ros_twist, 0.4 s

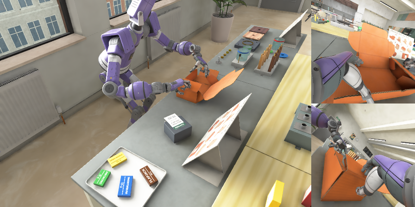R 549 -128 86, 48 47 -74, 43 61 66, 49, tips 15 16 124, 22 83 125, 6 77 125, -10 40 66. L 551 128 77, -2 -79 -62, -100 3 0, 96, tips 13 19 119, 23 -106 124, 6 -107 125, -10 -40 66. Base. Camera 970 -1257 925, -39 68 -62, 88 48 -3

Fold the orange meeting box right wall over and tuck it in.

right_twist: {linear: {x: 0.011, y: 0.009, z: -0.008}, angular: {x: -0.01, y: -0.03, z: 0.26}}
right_gripper: {position: 0.042}
right_thumb: {thumb_x: 0.000, thumb_y: 0.009, thumb_z: 0.000}
right_index: {index_x: 0.001, index_y: 0.002, index_z: 0.000}
right_middle: {middle_x: 0.001, middle_y: 0.008, middle_z: 0.000}
right_ring: {ring_x: 0.000, ring_y: 0.000, ring_z: 0.000}
left_twist: {linear: {x: 0.000, y: 0.000, z: 0.000}, angular: {x: 0.00, y: 0.00, z: 0.00}}
left_gripper: {position: 0.096}
left_thumb: {thumb_x: 0.005, thumb_y: 0.002, thumb_z: 0.001}
left_index: {index_x: 0.000, index_y: 0.000, index_z: 0.000}
left_middle: {middle_x: 0.000, middle_y: 0.000, middle_z: 0.000}
left_ring: {ring_x: 0.000, ring_y: 0.000, ring_z: 0.000}
cmd_vel: {linear: {x: 0.000, y: 0.000}, angular: {z: 0.000}}
